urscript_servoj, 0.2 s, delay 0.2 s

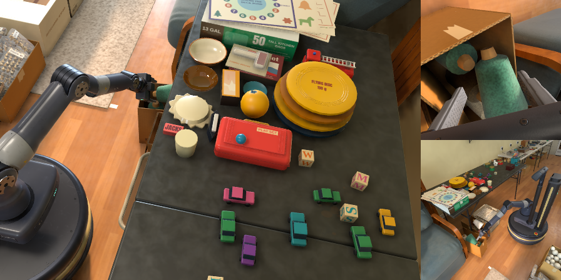R joints -67 76 46 -11 19 72, 371 692 308, 31 56 -77, -17 83 53, 79. Torso joints 13. Camera 700 -537 1683, -2 60 -80, 98 18 11
servoj([-1.1668, 1.3290, 0.7992, -0.1942, 0.3267, 1.2516])
rq_move(71)
set_torso([0.013])

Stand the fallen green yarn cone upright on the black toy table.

servoj([-1.1470, 1.3897, 0.7343, -0.4905, 0.2120, 1.5286])
rq_move(7)
